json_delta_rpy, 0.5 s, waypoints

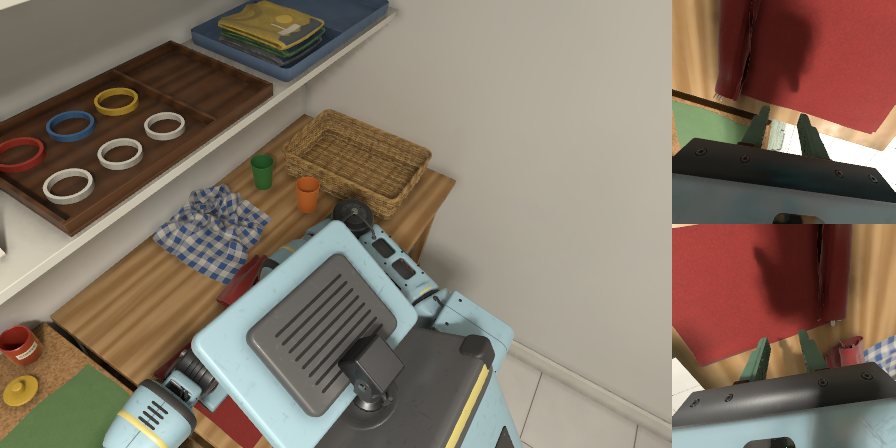R 472 -45 870, 24 0 -97, 97 -2 24, 40. L 476 94 870, 24 0 -97, -97 1 -24, 40. Base. Camera 74 288 1867, 33 -59 -74, -83 -56 7

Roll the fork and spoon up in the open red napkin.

{"right": {"position": {"x": -138.0, "y": -0.9, "z": -21.6}, "rotation": {"roll": 0.0, "pitch": 12.1, "yaw": 0.0}}, "left": {"position": {"x": -138.7, "y": -1.4, "z": -24.2}, "rotation": {"roll": 0.5, "pitch": 12.3, "yaw": 0.2}}, "base": {"forward": 0.0, "left": 0.2, "turn_left": 0.0}}
